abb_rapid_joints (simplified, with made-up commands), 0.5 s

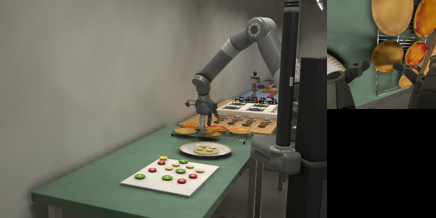R joints -28 25 -1 107 -40 50 73, 592 172 71, 26 -22 -94, 71 -61 34, 60, tips 0 -43 167, 30 125 157, 0 40 169, -30 116 165. Torso joints 666. Base. Camera -1219 970 510, 94 -29 -17, -29 -96 1
MoveAbsJ [-27.6,24.9,-0.9,107.3,-40.1,50.2,73.3], v10, fine, tool0;
g_MoveTo 60.2;
Set_thumb [0.0,-43.0,167.0];
Set_index [30.3,124.8,156.7];
Set_middle [0.0,40.5,168.9];
Set_ring [-30.3,115.8,164.6];
Set_torso [665.9];
Set_base [0.0,0.0,0.0];

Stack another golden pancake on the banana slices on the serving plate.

MoveAbsJ [-27.6,26.0,-1.1,107.6,-40.3,48.5,74.5], v30, fine, tool0;
g_MoveTo 59.9;
Set_thumb [0.0,-43.2,167.0];
Set_index [30.3,124.3,157.1];
Set_middle [0.0,40.4,169.0];
Set_ring [-30.3,124.0,158.0];
